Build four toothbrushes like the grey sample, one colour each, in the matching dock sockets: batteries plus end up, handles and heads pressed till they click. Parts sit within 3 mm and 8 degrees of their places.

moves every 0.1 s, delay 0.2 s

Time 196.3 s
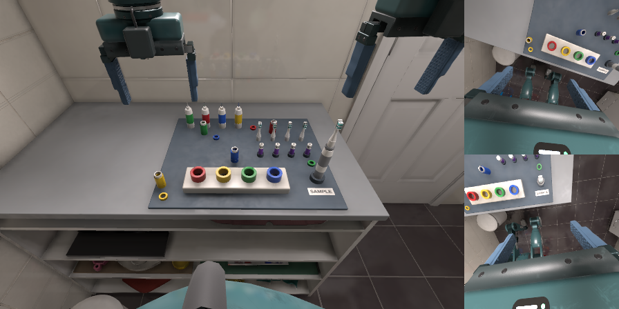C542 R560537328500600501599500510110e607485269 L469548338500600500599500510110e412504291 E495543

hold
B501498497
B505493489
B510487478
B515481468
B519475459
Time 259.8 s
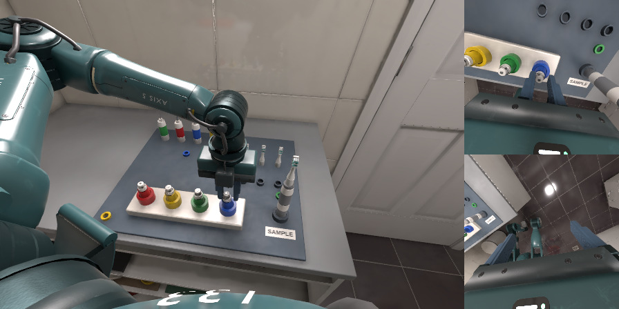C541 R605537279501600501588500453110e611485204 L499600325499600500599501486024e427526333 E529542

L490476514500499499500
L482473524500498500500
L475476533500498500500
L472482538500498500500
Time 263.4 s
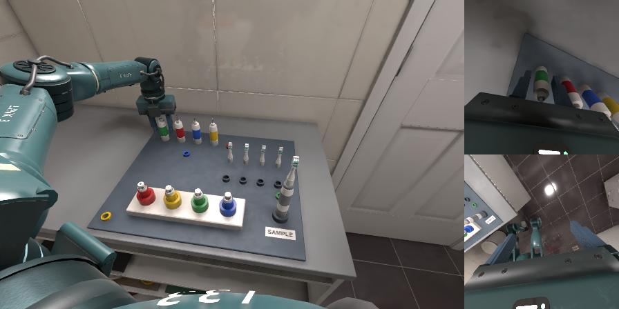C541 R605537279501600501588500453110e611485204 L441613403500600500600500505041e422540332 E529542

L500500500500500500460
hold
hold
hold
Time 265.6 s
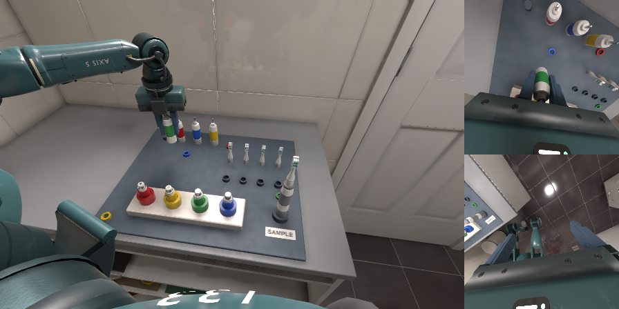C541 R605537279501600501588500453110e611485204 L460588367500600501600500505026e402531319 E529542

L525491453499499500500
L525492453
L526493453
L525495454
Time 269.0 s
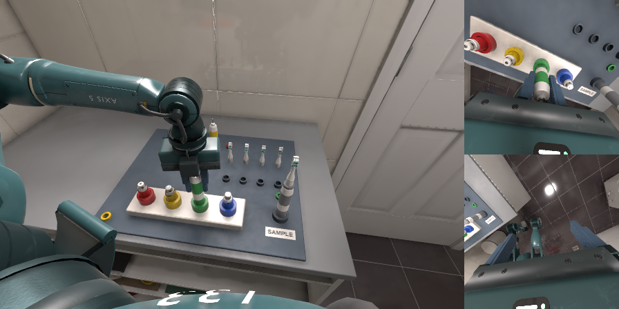C541 R605537279501600501588500453110e611485204 L482596327500600500600500505031e407530323 E529542

hold
L500498500
L500490500
L500480500
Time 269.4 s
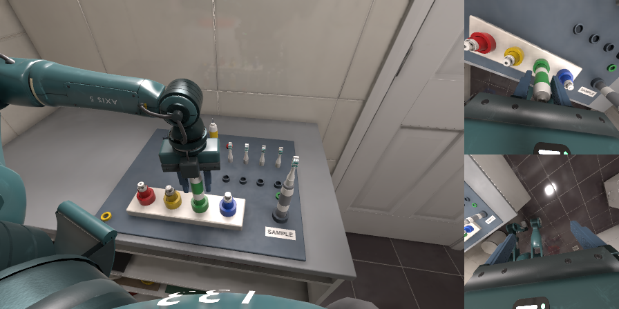C541 R605537279501600501588500453110e611485204 L482596327500600500600500506039e407530323 E529542

L500467500e497487496
L501456500500500500497
L506455501499498500500
L514462503498496500500
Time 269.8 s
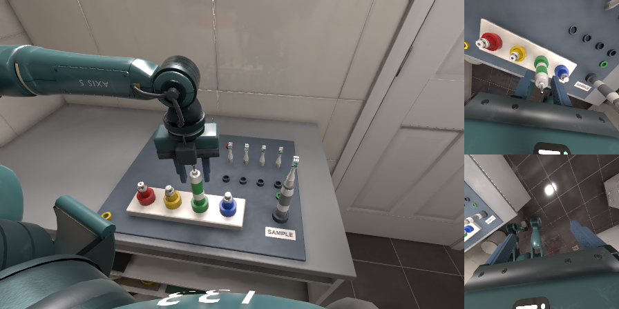C541 R605537279501600501588500453110e611485204 L482580327501600501600499506036e406525321 E529542

L528477506497495500500
L541493508497493500500
L549507509497492500500e547487521
L550516510496491499500e548491518
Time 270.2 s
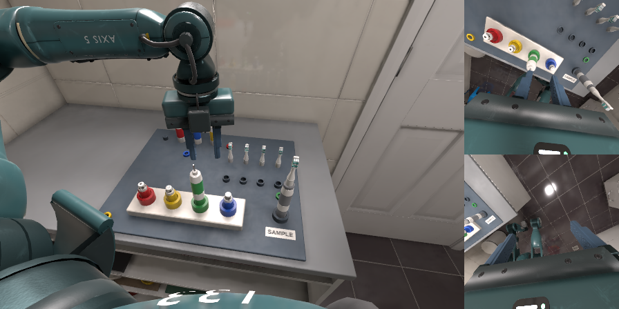C541 R605537279501600501588500453110e611485204 L496572330500600496599500515036e418518327 E529542

L548523510496490499500e546500516
L547527509496490499500e546508515
L545531509497490498500e543512512
L543534509497491498500e540514509
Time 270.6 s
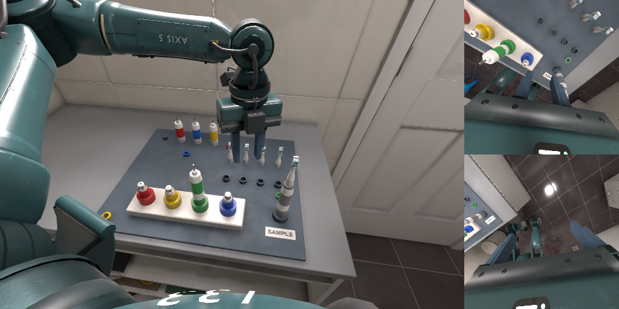C541 R605537279501600501588500453110e611485204 L517582334502599490596501529036e439517334 E529542

L539538508497491498500
L534541507497492498500
L522543505498494498500
L511542503
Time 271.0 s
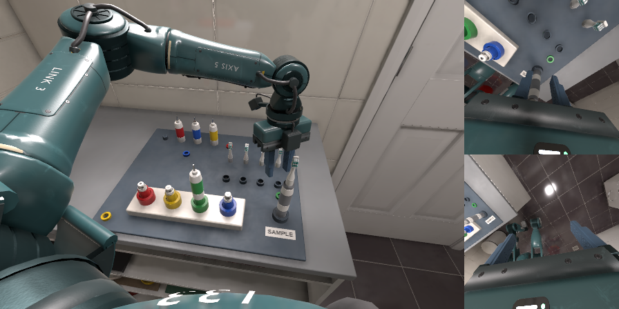C541 R605537279501600501588500453110e611485204 L532596337505599486592501540036e456525338 E529542

L504532501
L501520501
L500510501500499500500
hold
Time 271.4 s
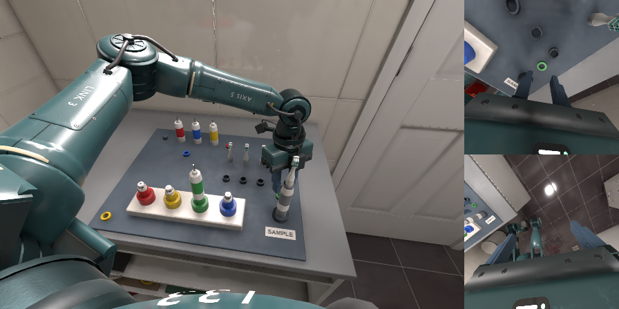C541 R605537279501600501588500453110e611485204 L535610338506599485591500542036e460533339 E529542

hold
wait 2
L499505499
L498511499
L498514499
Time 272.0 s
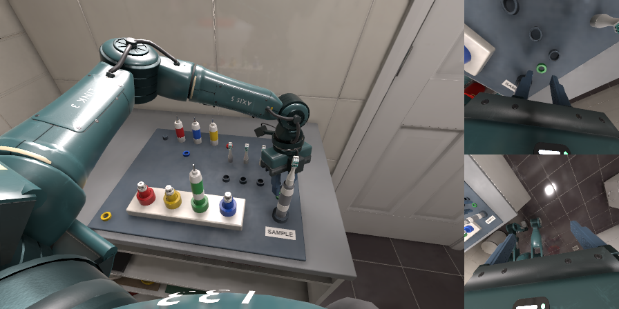C541 R605537279501600501588500453110e611485204 L535612338506599485590500543036e460534339 E529542

L499514500
L500511500
L500507500
L500503500
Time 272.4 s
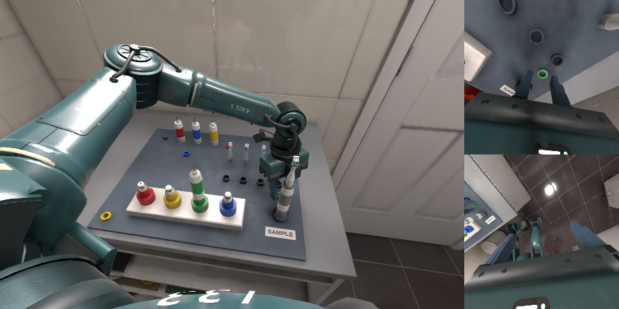C541 R605537279501600501588500453110e611485204 L534617338506599485590501543036e460537339 E529542

hold
L501500500500500500464
hold
L500500500
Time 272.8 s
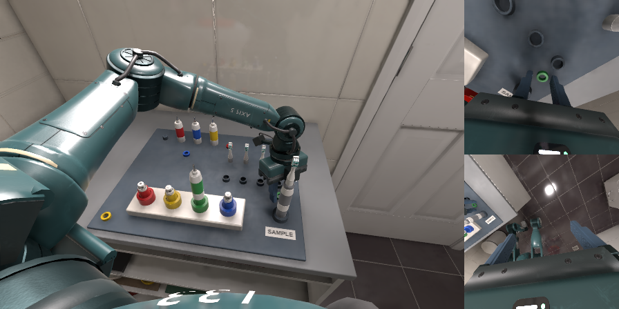C541 R605537279501600501588500453110e611485204 L534618338506599485590501543036e461537339 E529542

hold
hold
hold
hold
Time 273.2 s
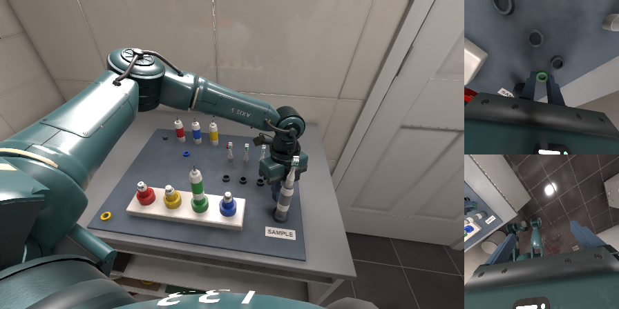C541 R605537279501600501588500453110e611485204 L534618338506599485590501543021e461537339 E529542

hold
L500493500
L500484500e498489500
L500471499e495481499
L500462499
L500455500500501500500
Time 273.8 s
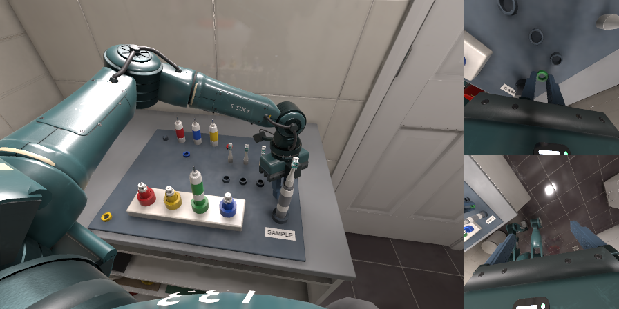C541 R605538279501600501588500453110e611485204 L534612338507599486590500543021e460533339 E529542

L499450500500502500500
L496451499500505500500
L493452498500508500500
L487453497500510500500e488478495
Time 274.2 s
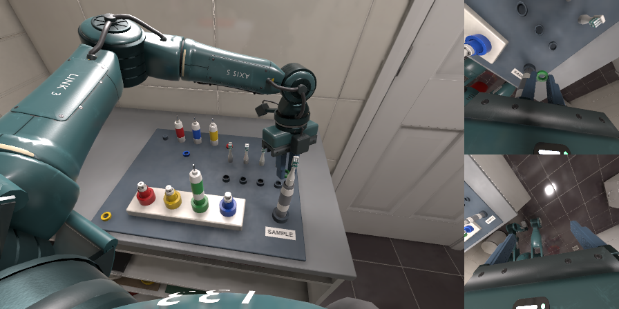C541 R605537279501600501588500453110e611485204 L534590338506599486592500540021e456523338 E529542

L480456495500511501500
L472460494500512501500
L466467492499512500500
L460475491499512500500
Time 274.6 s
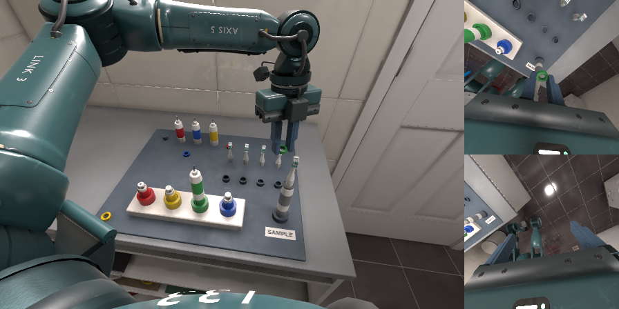C541 R605537279501600501588500453110e611485204 L523569335504599485598500522021e448515335 E529542

L456483491500512501500
L453490490500512501500
L451497490500512500500e457506487
L451504490500512500500e456510485
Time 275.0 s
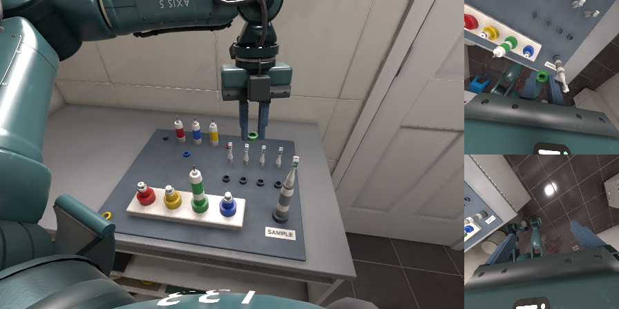C541 R605537279501600501588500453110e611485204 L506562331501599485600500506021e431515332 E529542

L453510490499511501500e459515485
L459516492499509501500e465516485
L468520494500507501500
L482518496500504500500
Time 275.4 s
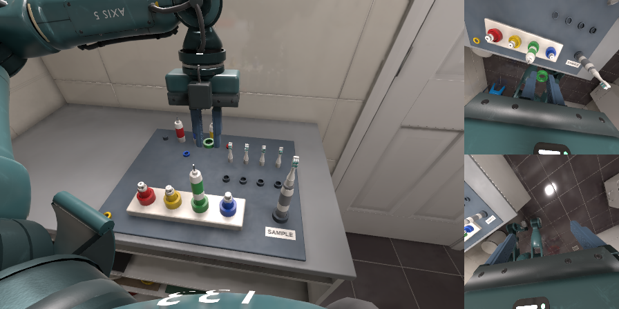C541 R605537279501600501588500453110e611485204 L485567327499599485599499488021e413521324 E529542

L493514498500502500500
L499508500
hold
hold
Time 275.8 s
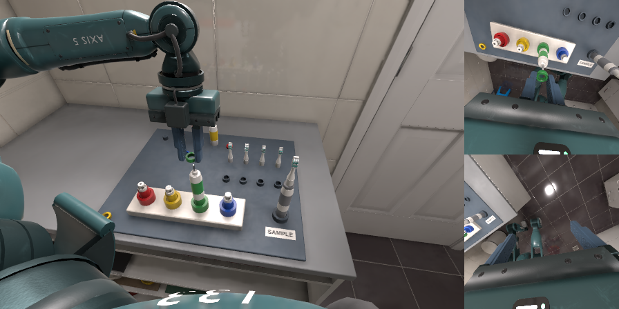C541 R605537279501600501588500453110e611485204 L481572326498599485599500485021e408524322 E529542

L500500500
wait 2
L500507500
L501513501
L500516501
L500516501
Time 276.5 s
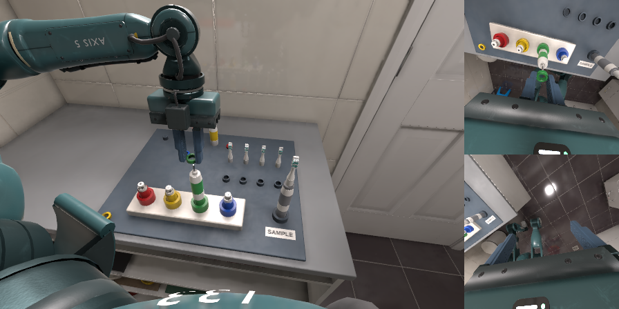C541 R605537279501600501588500453110e611485204 L482575326498599485599500485021e408525323 E529542

L500513500
L500510500
L500508500
L500507500
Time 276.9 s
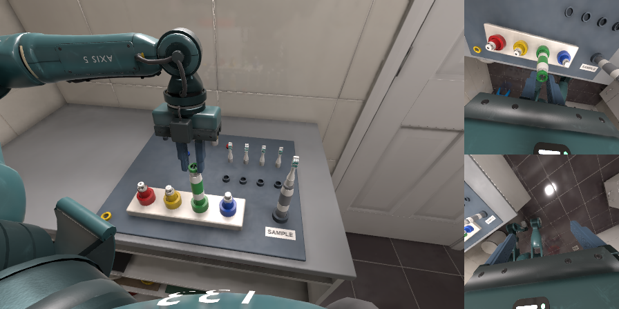C541 R605537279501600501588500453110e611485204 L482580326498599485599499485021e408527323 E529542

L500505500
hold
hold
L500501500500500500513
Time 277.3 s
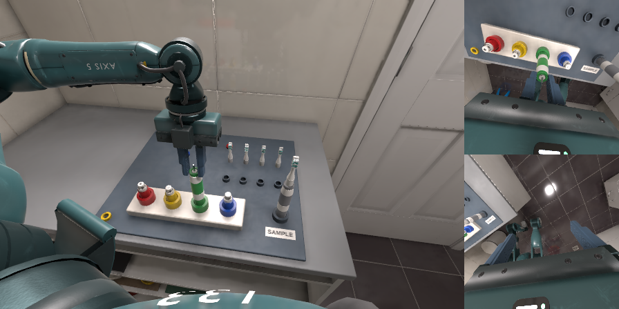C541 R605537279501600501588500453110e611485204 L482582326498599485599500485021e408528323 E529542

hold
hold
hold
L500499500
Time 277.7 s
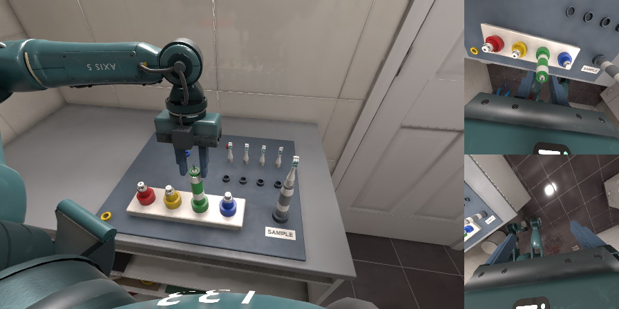C541 R605537279501600501588500453110e611485204 L482583326498599485599500485034e408528323 E529542

L500492500
L500485502500500500507
L501484512
L502487525501500500500
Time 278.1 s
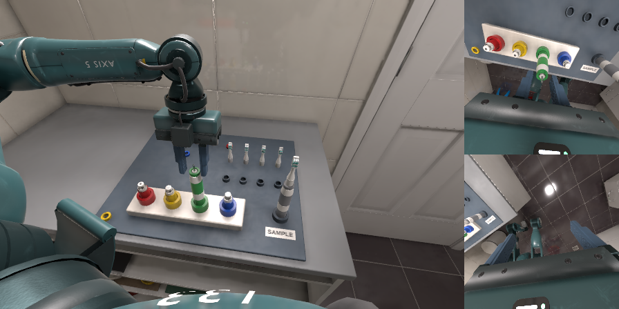C541 R605537279501600501588500453110e611485204 L482578327498599485599500485041e408527323 E529542

L503492538502500500500e509493505
L503497547503500500500
L503501551504500500500
L503504552504499500500
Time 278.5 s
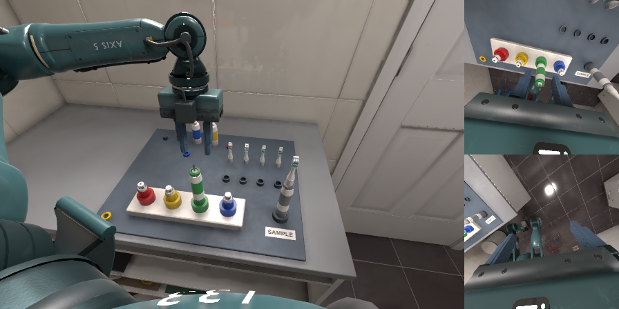C541 R605537279501600501588500453110e611485204 L483575345498599488599500485041e412525325 E529542

L503506552504499499500
L503507551504500499500
L503508551504500500500e523499511
L504510551505500500500e525499511
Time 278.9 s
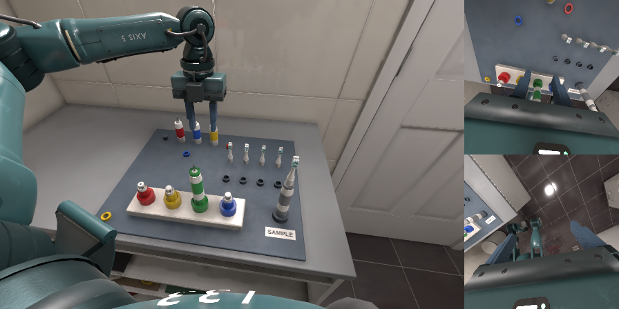C541 R605537279501600501588500453110e611485204 L484578367499600492599499486041e420525330 E529542

L503513551505500500500e527502511
L503514549504500500500
L503517544503500499500
L503519535503500499500
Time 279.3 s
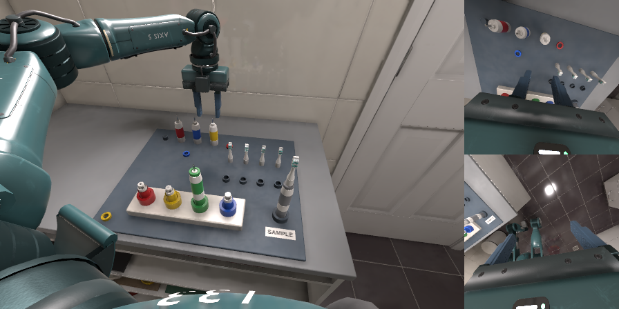C541 R605537279501600501588500453110e611485204 L485583389500600497599500486041e432526335 E529542

L501518521
L500514509
L500508502
hold
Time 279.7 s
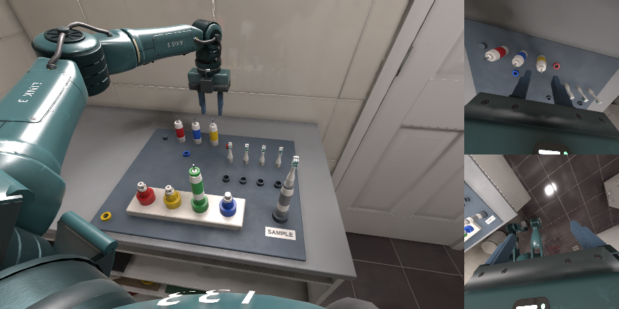C541 R605537279501600501588500453110e611485204 L486590396500600499599500486041e439530337 E529542

L500501500
hold
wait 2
L500509500
L500519500
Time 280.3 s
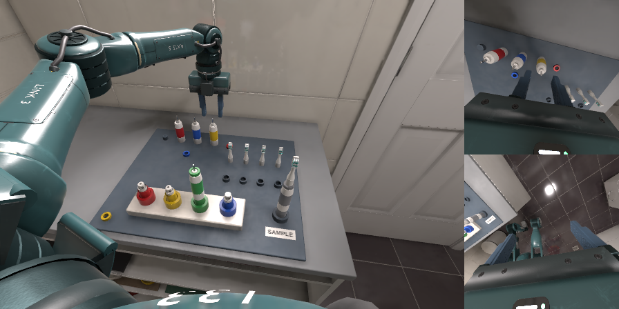C541 R605537279501600501588500453110e611485204 L486590396500600500599500486041e439530337 E529542

L499529500
L499535500
L500535500
L501530500
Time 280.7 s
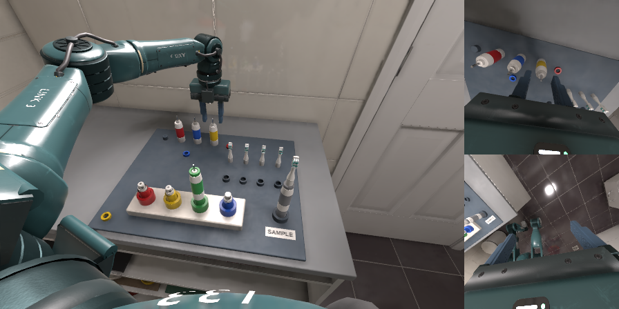C541 R605537279501600501588500453110e611485204 L486600396500600500599500486041e440536338 E529542

L500521500
L500514500
L500506500
L500502500
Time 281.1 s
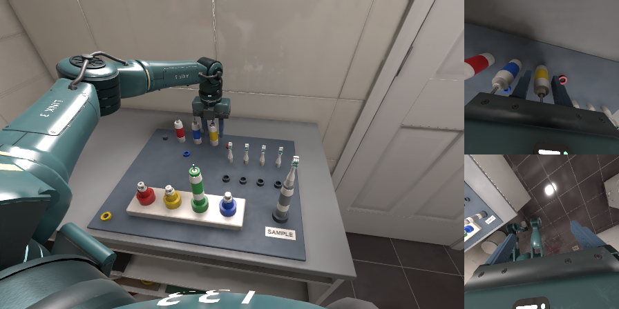C541 R605537279501600501588500453110e611485204 L486612396500600500599500486041e441540338 E529542

hold
L500500500500500500460
hold
hold
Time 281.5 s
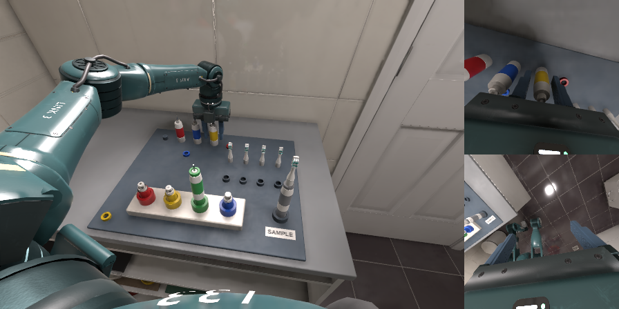C541 R605537279501600501588500453110e611485204 L486613396500600500599500486039e441541338 E529542

hold
hold
hold
hold
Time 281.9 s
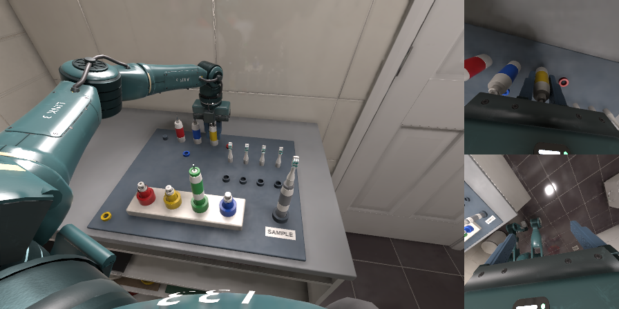C541 R605537279501600501588500453110e611485204 L486613396500600500599500486026e441541338 E529542

hold
L500495500
L500489500
L499485499
L498483494
L495479483
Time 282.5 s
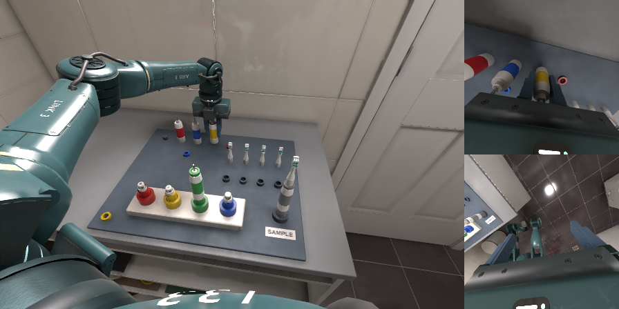C541 R605537279501600501588500453110e611485204 L485609396500600500599500486026e440539338 E529542

L490476470
L487476462e463483488
L486478457
L486480455
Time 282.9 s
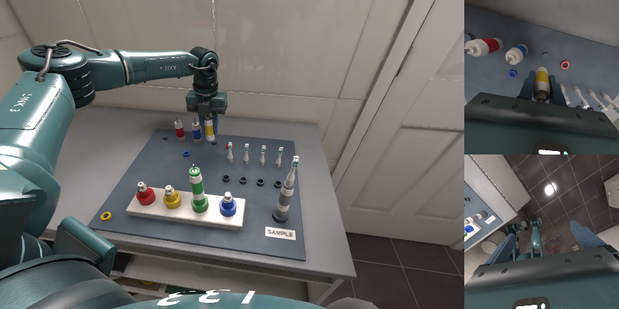C541 R605537279501600501588500453110e611485204 L481598382500600501599500486026e427532334 E529542

L485482454
L485484454
L485484454
L485485453
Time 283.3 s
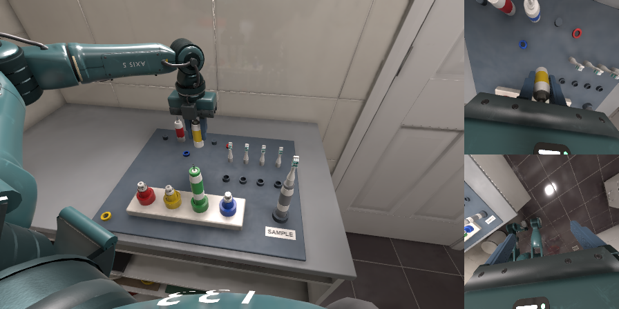C541 R605537279501600501588500453110e611485204 L475590362500600501599500486026e411530325 E529542

L485487453
L485489453
L485491454
L487496458
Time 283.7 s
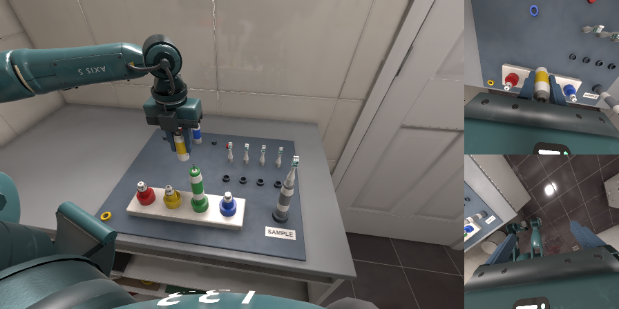C541 R605537279501600501588500453110e611485204 L469585345500600501599500486026e399533316 E529542

L489502466
L493507479
L497510491
L500508498
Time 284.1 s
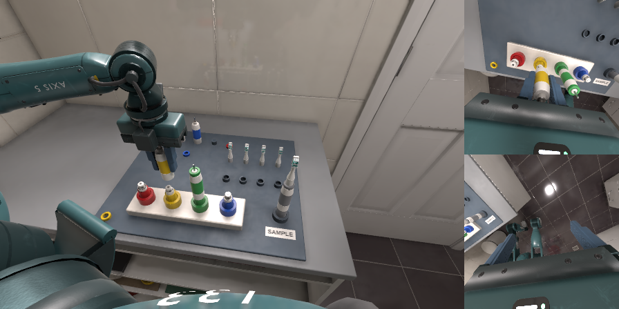C541 R605537279501600501588500453110e611485204 L465585330500600500599500486026e393536309 E529542

hold
hold
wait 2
L500505501
L499511501
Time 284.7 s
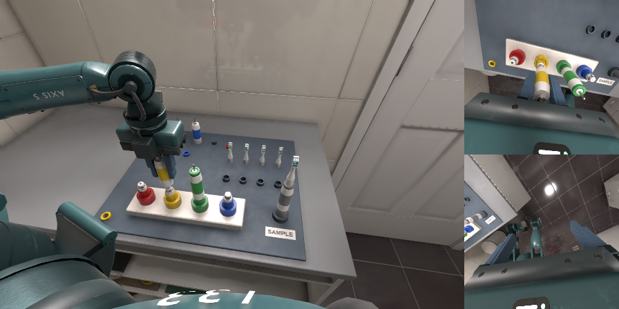C541 R605537279501600501588500453110e611485204 L465587330500600500599500486026e392536308 E529542

L499514501
L500513500501501500500
L500510500
L500508500
